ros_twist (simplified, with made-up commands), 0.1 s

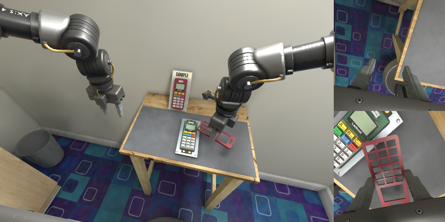R 493 -120 57, 0 0 -100, 87 -49 0, 57. L 482 281 110, 0 0 -100, -6 -100 0, 52. Base. Camera 129 13 542, 67 11 -73, 17 -99 0

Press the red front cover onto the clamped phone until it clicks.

right_twist: {linear: {x: -0.001, y: 0.094, z: 0.001}, angular: {x: 0.00, y: 0.00, z: 1.76}}
right_gripper: {position: 0.047}
left_twist: {linear: {x: 0.000, y: 0.000, z: 0.000}, angular: {x: 0.00, y: 0.00, z: 0.00}}
left_gripper: {position: 0.052}
cmd_vel: {linear: {x: 0.000, y: 0.000}, angular: {z: 0.00}}
